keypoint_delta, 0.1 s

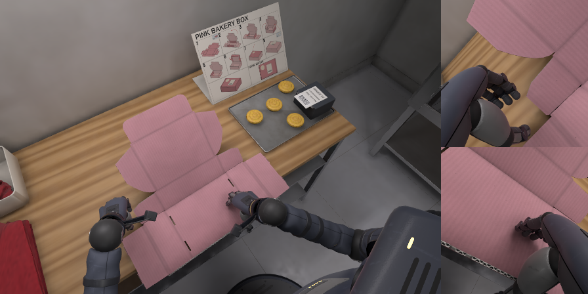R 60 903 301, -2 99 -11, -55 8 83, 96, tips 15 -9 123, 21 106 124, 4 106 125, -13 107 121, -28 104 102. L -283 830 271, 0 100 0, 36 0 -93, 39, tips 15 -19 125, 21 -74 125, 4 -74 125, -12 -74 122, -27 -77 109. Base. Camera 1728, 0 84 54, 100 0 0

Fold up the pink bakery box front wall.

R499509504502497496503502496t500501501i500500500m499505500r500500500l500500500 L486505525499500507495500495t500500500i500500500r500500500l500500500
